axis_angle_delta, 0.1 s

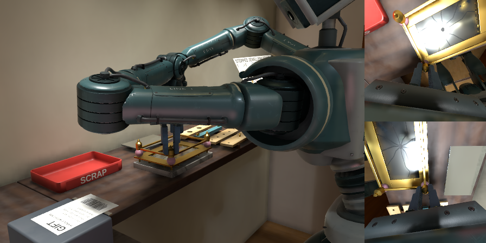R 461 19 923, 1 0 -100, 98 19 0, 17. L 343 190 924, 1 0 -100, -59 -81 -1, 17. Base. Camera -194 821 1191, 60 -76 -23, -79 -62 -2

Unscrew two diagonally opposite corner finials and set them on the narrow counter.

right position: 0.0 0.0 0.0; rotation: 0.00 0.00 1.00 28.5; gripper: 0.9
left position: -0.1 -0.1 0.0; rotation: -0.01 0.01 1.00 28.5; gripper: 0.9
base: 0.0 0.0 0.0
